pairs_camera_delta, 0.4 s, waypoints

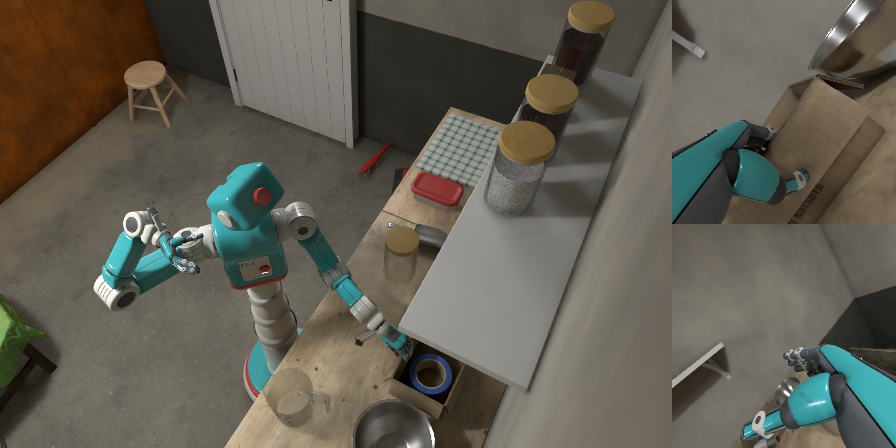R -301 60 1154, 100 -2 -3, 0 85 -52, 63, tips 10 -8 81, 14 69 82, 3 70 83, -8 70 80, -19 69 68. L 178 357 1431, 38 75 53, -67 -17 72, 18, tips 11 -15 82, 14 -44 82, 2 -42 83, -8 -41 81, -18 -46 72. Camera 1443, -5 -60 -80

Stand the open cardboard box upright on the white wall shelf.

R: position x=+1 y=+0 z=+0 | L: position x=-34 y=-43 z=-28 rotation rx=+0.6 ry=-0.8 rz=+0.5 grip=-18 thumb thumb_x=+3 thumb_y=-26 thumb_z=-11 index index_x=+0 index_y=+12 index_z=-3 middle middle_x=+1 middle_y=+11 middle_z=-5 ring ring_x=+1 ring_y=+7 ring_z=-3 little little_x=+0 little_y=+3 little_z=+0
